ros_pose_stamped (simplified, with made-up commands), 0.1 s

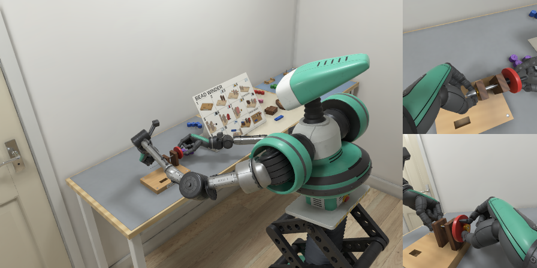R 655 128 880, 23 89 -40, 87 0 50, 8, tips 15 31 124, 15 64 125, 7 44 74, -10 40 66, -21 39 59. L 657 248 878, -30 -50 -81, -94 0 34, 3, tips 15 -34 124, 16 -58 126, 7 -45 63, -10 -43 55, -22 -42 51. Base. Camera -469 1009 1773, 65 -58 -50, -69 -72 -6
right_pose: {position: {x: 0.6551, y: 0.1284, z: 0.8795}, orientation: {x: -0.491, y: -0.677, z: -0.510, w: 0.200}}
right_gripper: {position: 0.0081}
right_thumb: {thumb_x: 0.0152, thumb_y: 0.0309, thumb_z: 0.1245}
right_index: {index_x: 0.0151, index_y: 0.0642, index_z: 0.1254}
right_middle: {middle_x: 0.0066, middle_y: 0.0438, middle_z: 0.0741}
right_ring: {ring_x: -0.0096, ring_y: 0.0403, ring_z: 0.0658}
right_little: {little_x: -0.0215, little_y: 0.0389, little_z: 0.0594}
left_pose: {position: {x: 0.6574, y: 0.2481, z: 0.8777}, orientation: {x: 0.704, y: -0.642, z: 0.062, w: 0.299}}
left_gripper: {position: 0.0028}
left_thumb: {thumb_x: 0.0154, thumb_y: -0.0336, thumb_z: 0.1240}
left_index: {index_x: 0.0159, index_y: -0.0579, index_z: 0.1258}
left_middle: {middle_x: 0.0066, middle_y: -0.0448, middle_z: 0.0627}
left_ring: {ring_x: -0.0098, ring_y: -0.0427, ring_z: 0.0555}
left_little: {little_x: -0.0218, little_y: -0.0421, little_z: 0.0507}
base: {forward: 0.0000, left: 0.0000, turn_left: 0.000}

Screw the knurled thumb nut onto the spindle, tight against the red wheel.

right_pose: {position: {x: 0.6557, y: 0.1284, z: 0.8798}, orientation: {x: -0.492, y: -0.674, z: -0.511, w: 0.205}}
right_gripper: {position: 0.0057}
right_thumb: {thumb_x: 0.0152, thumb_y: 0.0342, thumb_z: 0.1235}
right_index: {index_x: 0.0155, index_y: 0.0607, index_z: 0.1245}
right_middle: {middle_x: 0.0065, middle_y: 0.0439, middle_z: 0.0745}
right_ring: {ring_x: -0.0096, ring_y: 0.0404, ring_z: 0.0660}
right_little: {little_x: -0.0213, little_y: 0.0390, little_z: 0.0597}
left_pose: {position: {x: 0.6572, y: 0.2482, z: 0.8777}, orientation: {x: 0.703, y: -0.642, z: 0.062, w: 0.299}}
left_gripper: {position: 0.0000}
left_thumb: {thumb_x: 0.0172, thumb_y: -0.0544, thumb_z: 0.1161}
left_index: {index_x: 0.0200, index_y: -0.0361, index_z: 0.1167}
left_middle: {middle_x: 0.0066, middle_y: -0.0449, middle_z: 0.0628}
left_ring: {ring_x: -0.0099, ring_y: -0.0429, ring_z: 0.0552}
left_little: {little_x: -0.0215, little_y: -0.0421, little_z: 0.0507}
